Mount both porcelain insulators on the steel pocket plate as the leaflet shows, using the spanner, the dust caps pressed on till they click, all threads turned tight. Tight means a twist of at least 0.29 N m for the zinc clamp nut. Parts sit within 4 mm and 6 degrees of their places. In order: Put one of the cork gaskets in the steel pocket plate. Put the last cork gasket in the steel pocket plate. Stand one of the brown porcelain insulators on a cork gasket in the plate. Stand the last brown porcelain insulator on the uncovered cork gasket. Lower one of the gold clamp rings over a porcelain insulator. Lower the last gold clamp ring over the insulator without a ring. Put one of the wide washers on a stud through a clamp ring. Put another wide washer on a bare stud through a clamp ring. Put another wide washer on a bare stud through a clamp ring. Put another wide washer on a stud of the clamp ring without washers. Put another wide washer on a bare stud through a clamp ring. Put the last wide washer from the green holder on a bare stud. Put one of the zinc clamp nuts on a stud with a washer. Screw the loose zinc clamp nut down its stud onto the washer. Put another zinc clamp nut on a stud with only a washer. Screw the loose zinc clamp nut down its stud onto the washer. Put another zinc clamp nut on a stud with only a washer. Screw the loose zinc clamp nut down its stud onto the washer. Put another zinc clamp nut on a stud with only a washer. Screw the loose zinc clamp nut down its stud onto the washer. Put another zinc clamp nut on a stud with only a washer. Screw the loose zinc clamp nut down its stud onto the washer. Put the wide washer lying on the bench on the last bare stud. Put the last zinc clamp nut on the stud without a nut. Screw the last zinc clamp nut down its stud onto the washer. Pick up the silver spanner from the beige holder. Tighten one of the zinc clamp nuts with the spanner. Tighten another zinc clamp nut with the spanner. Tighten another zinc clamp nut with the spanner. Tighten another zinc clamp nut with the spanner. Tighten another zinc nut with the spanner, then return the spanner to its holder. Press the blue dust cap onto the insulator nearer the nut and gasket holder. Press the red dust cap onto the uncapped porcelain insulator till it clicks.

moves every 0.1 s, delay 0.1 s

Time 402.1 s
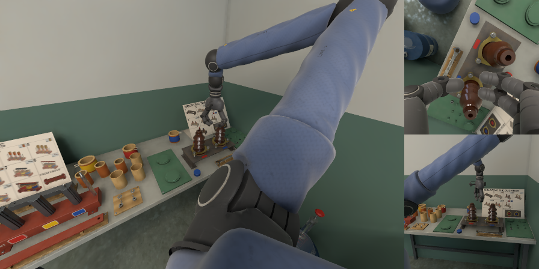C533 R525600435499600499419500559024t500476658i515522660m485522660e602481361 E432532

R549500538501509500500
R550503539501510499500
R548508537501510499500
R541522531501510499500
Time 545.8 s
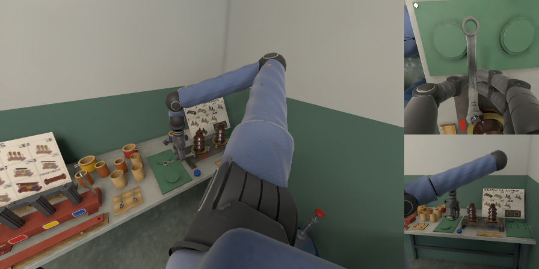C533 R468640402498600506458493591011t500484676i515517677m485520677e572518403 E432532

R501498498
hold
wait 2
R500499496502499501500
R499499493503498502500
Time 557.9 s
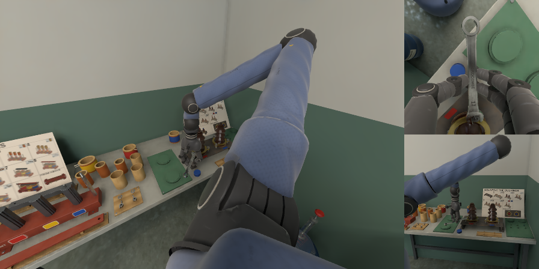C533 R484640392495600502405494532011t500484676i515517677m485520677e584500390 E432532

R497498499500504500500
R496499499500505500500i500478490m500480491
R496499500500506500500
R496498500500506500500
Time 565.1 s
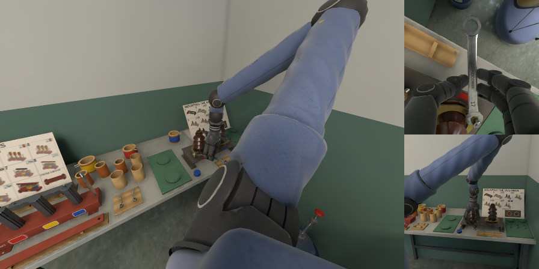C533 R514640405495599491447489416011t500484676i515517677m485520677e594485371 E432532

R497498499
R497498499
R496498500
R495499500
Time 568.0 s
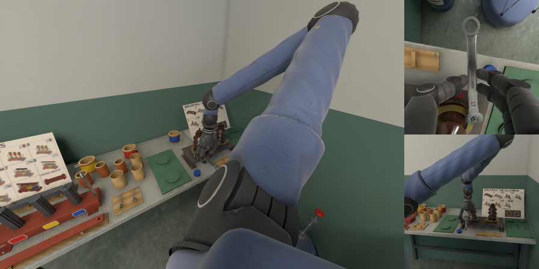C533 R506640399494600494421492439011t500484676i515516677m485519677e594488374 E432532

R496499495500505500500
R496498495500505500500
R496498495500506500500
R496498495501506500500
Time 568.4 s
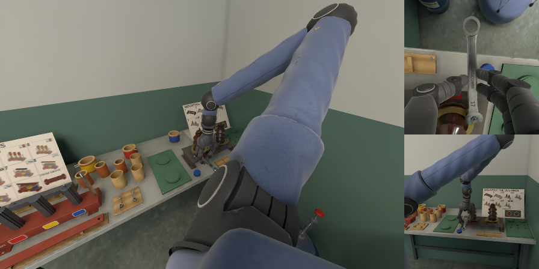C533 R504640397493600495416492447011t500484676i515516677m485519677e594489375 E432532

R496499495501506499500
R496499496500506499500
R495498496500505500500
R495498495500505500500
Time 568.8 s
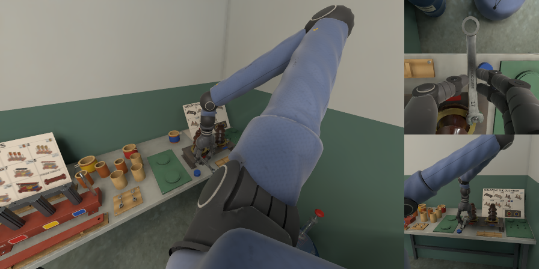C533 R503640396494600496412493453011t500484676i515516677m485519677e594489376 E432532

R496498495500506500500
R496498496500506500500
R495498496500506500500
R495498496500506499500
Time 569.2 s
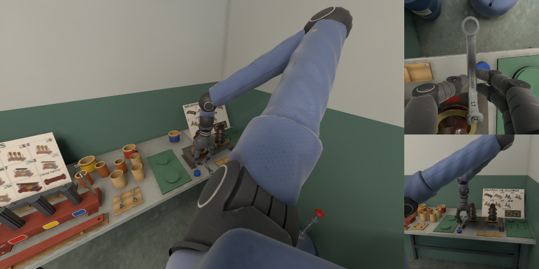C533 R501640395494600497408493461011t500484676i515516677m485519677e593490376 E432532

R495498496500506499500
R495499496500506500500
R495499496500505500500
R495499496500505500500
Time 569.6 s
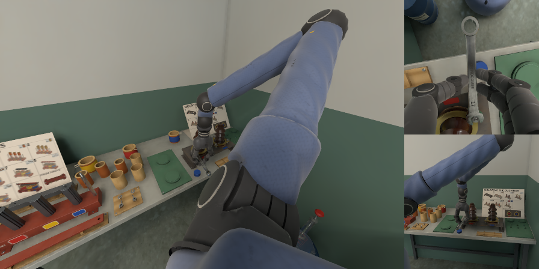C533 R499640394494600498405494470011t500484676i515516677m485519677e592491378 E432532

R495499496500506500500
R495498496500506500500
R494498496500506500500
R494498497500506500500
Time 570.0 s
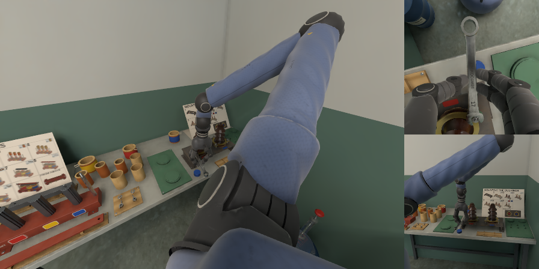C533 R497640393494600499403494477011t500484676i515516677m485519677e591492379 E432532

R495498497500506500500
R495498497500506500500
R494499497500506500500t500526487i500480491
R494499497500506500500
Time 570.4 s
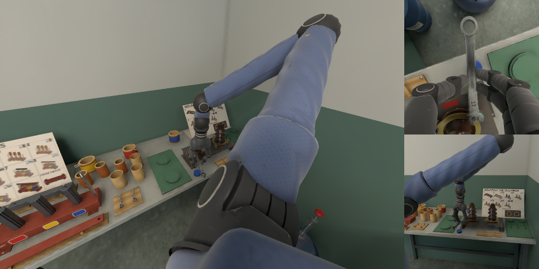C533 R495640392494600499401494486011t500483676i515516677m485519677e590493381 E432532

R494498497500506500500
R494498497499506500500
R494498497499506501500
R501498499501498500500
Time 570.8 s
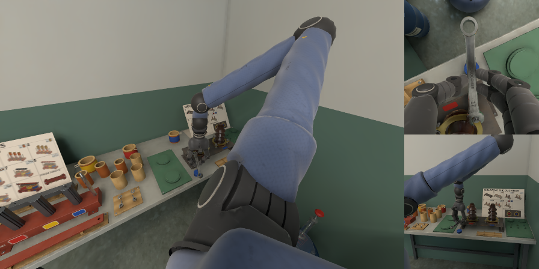C533 R493640392494600499400494495011t500483676i515516677m485519677e590495382 E432532

hold
hold
hold
hold
R501498499
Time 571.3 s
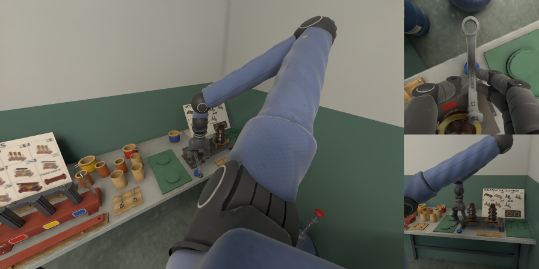C533 R494640392495600500401495491011t500484676i515516677m485519677e590494382 E432532

hold
R500498499500501500500
R499498499500502500500
R498498498500503500500
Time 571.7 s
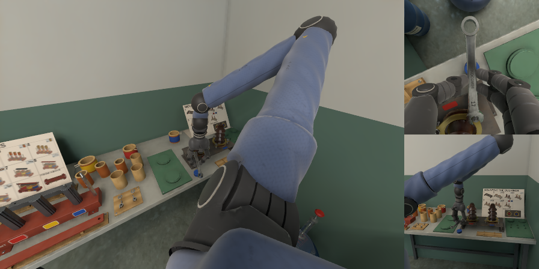C533 R494640392495600500400495492011t500484676i515516677m485519677e590494382 E432532

R497499498500504500500
R497499498500504500500
hold
hold
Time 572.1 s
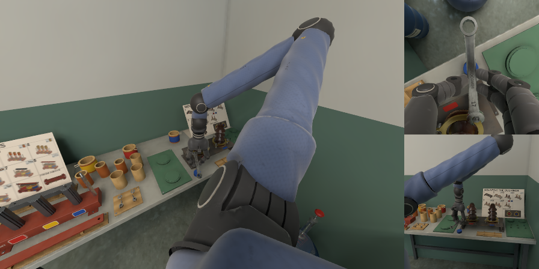C533 R493640392495600500400495496011t500484676i515516677m485519677e589495383 E432532

hold
hold
hold
R502498499500499502500
R504498499499496504500
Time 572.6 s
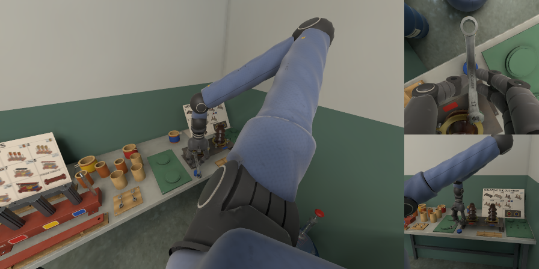C533 R494640392494600500400494495011t500484676i515516677m485520677e590495382 E432532

R507498494499496504500
R511499489
R521498490501499496500
R532498496501498491500
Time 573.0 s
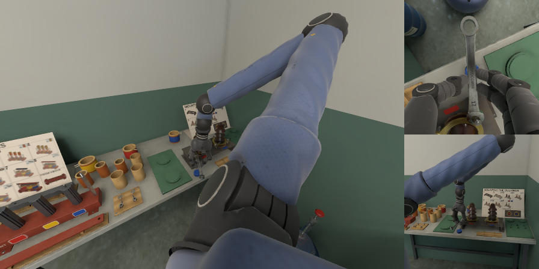C533 R499640389493600499401493491011t500484676i515516677m485519677e594491377 E432532

R545498506501491493500
R554498515500483497500
R556497525499479502500
R549498532498480506500
